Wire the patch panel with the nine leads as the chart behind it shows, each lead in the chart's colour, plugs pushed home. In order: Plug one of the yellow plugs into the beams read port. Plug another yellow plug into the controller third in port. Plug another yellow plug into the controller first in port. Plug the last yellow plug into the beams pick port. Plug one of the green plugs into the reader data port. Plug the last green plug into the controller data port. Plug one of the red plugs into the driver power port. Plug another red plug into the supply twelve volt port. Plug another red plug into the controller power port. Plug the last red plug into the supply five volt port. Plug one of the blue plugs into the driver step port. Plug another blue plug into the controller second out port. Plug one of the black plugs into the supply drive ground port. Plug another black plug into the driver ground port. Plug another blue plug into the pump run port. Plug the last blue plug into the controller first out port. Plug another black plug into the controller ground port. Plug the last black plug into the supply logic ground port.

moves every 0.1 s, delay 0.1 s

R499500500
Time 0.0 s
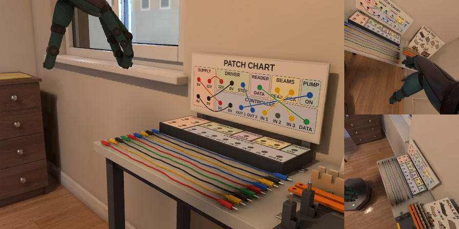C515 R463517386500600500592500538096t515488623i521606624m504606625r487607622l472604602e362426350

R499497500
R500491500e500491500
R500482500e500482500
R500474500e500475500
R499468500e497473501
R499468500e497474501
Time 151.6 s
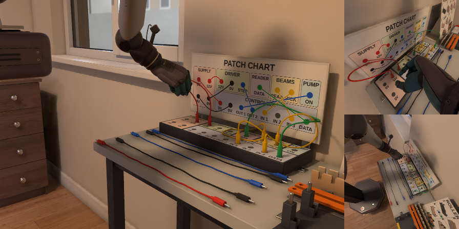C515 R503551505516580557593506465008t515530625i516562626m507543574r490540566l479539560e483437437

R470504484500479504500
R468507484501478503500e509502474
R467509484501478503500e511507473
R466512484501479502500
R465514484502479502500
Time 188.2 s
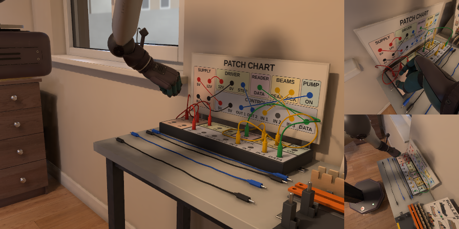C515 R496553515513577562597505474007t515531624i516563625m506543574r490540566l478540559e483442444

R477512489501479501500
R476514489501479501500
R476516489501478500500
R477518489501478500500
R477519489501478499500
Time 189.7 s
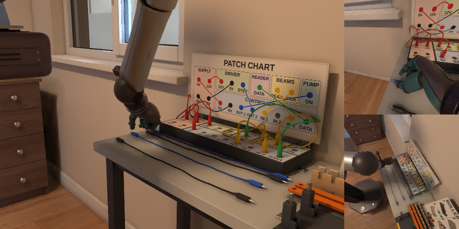C515 R471579502460577550578500562007t515531624i516563625m506543574r490540566l478540559e497466420

hold
hold
hold
R499504499
R498509499
R498513499
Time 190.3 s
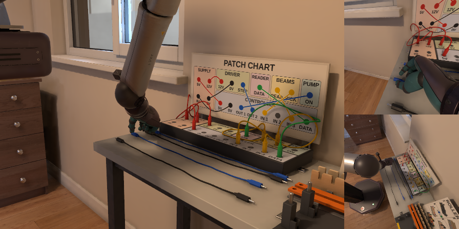C515 R471581502459577550578500563007t515531624i516563625m506543574r490540566l478540559e498469419

R498513499
R499509499
hold
hold
Rt499504499i500496499m500500499r500500499l501500499
Rt499509498i501492498m500500497r500500497l501500497
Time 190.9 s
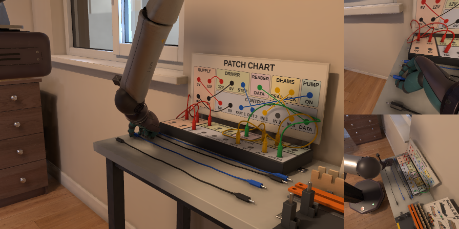C515 R470584502459576550578500563007t517531624i516562625m506543574r490540566l478540559e498473419

Rt499511497i501490497
Rm500500497r500500497
R499495500499499498500i501493498m500500497r500500497l501500498
R500483502499499496500m500500497l501501498
R504470507499497492500t499505499i500495499m500500497r500500497l500500498
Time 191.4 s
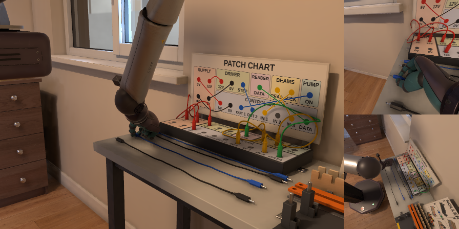C515 R470585502460577550578500563000t517537623i516558624m507543570r490540562l479540556e498472419

R510461512499496487500t500502500i500498500m500500497r500500497l500500498
R519462516501495484500t501501500i500499500m500500497r500501498l500500498
R528466519504495484500t500502499i500497499m500501498l500501499
R535479518509496488500t500503499m500501500r500502500
R538495515513499495500l500500501
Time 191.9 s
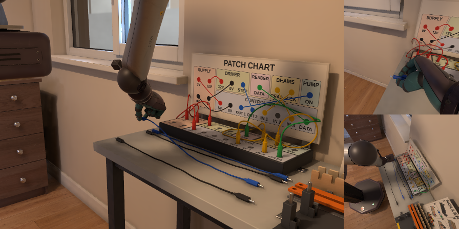C515 R477570507472583549572485567000t516536624i516558625m507544566r490540559l479540553e494457425

R533511509514501500500t500504499
R523521504511502503500t501505499i501496499
R511520501507502502500t501506499i501495499m500500499r500501499l500501499
R504513500t501507498i501493498m500500498r500501498l500501498
Rt500503499i500497499
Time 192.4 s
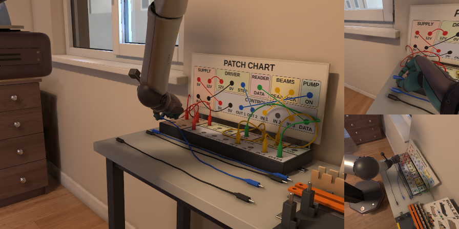C515 R490574513474574562572472564000t516537624i516558625m507544566r490542559l478541553e498472416

Rt500502499m499500500l501500500
Rm500500501r500499501
Rm500500502l501499501
Rl500499501
hold
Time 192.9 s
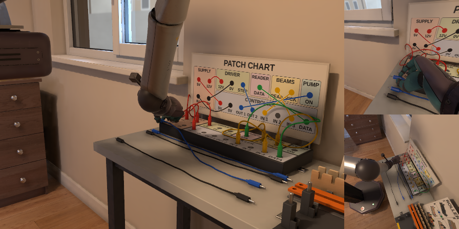C515 R490575513474574562572472563000t516536624i516558625m507544566r490542559l478540554e498473416

R499499500r500500501l500500501
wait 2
R499501500t501502500i500498500m500500501
R499504500
R499506500r500500501l500500501
R500505500t500503499i500497499
R500504500t499501500i500497499m500500501
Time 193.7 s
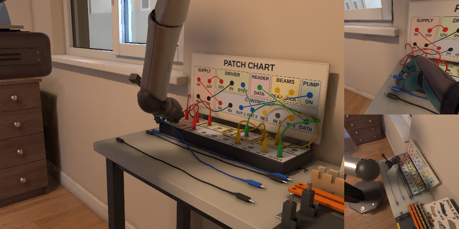C515 R490576513474574562572472563000t517536624i516559625m507544567r490542560l478540554e498474417

Ri500498499m500499502r500499501
Rt498500500l501499501
Rm500500502r500499502l501499502
hold
R499500499t499503499i500497499m500500502
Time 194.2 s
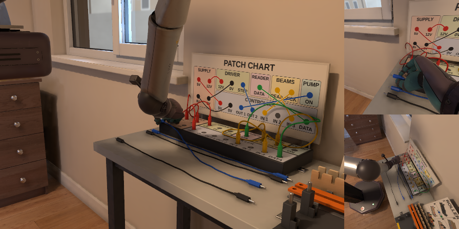C515 R490577513474574563572472563002t517535624i516559625m507544570r490540562l479539556e498474417

R500490496500501495500t500507498i501493498m499500500e500491497
R502480494500502489500t501511497i502489497m500500497r500501498l500501498
R504472493499503483500t500509497i501491497r500500497
R504472492498504480500t500505499i501495499m500500497l500500498
R504473493497504479500m500500497r499501498l500501498
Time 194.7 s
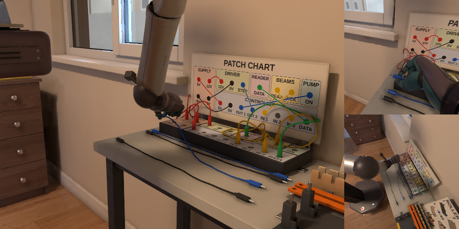C515 R492570511486577563569462561000t516536624i516558625m507544568r491541560l479540555e498469417

R505476493497505479500t501506498
R507477493496506479500t501508498i501493498m500501498r500501498l500501498
R508478492495506478500t501509497i501492497m500501498r500501498
R510478492494506479500t500509497i501491497r500501498l500500498
R511479492494507479500t501511496i502490496
